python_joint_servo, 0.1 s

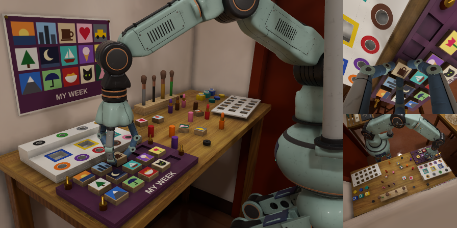R joints -54 49 65 -10 59 -122, 350 521 42, 0 1 -100, -100 -1 0, 34, tips 0 -20 146, 23 14 146, -25 14 146. Torso joints 192. Base. Camera -97 951 370, 51 -79 -33, -83 -55 4
arm.servo_j([-0.947, 0.863, 1.131, -0.171, 1.038, -2.124])
arm.gripper.move(0.034)
arm.move_thumb(0.000, -0.020, 0.146)
arm.move_index(0.023, 0.014, 0.146)
arm.move_middle(-0.025, 0.014, 0.146)
torso.move(0.192)
base.move(0.000, 0.000, 0.000)

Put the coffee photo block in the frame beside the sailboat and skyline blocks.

arm.servo_j([-0.947, 0.865, 1.130, -0.171, 1.037, -2.123])
arm.gripper.move(0.020)
arm.move_thumb(0.000, -0.019, 0.145)
arm.move_index(0.017, 0.012, 0.144)
arm.move_middle(-0.018, 0.013, 0.144)
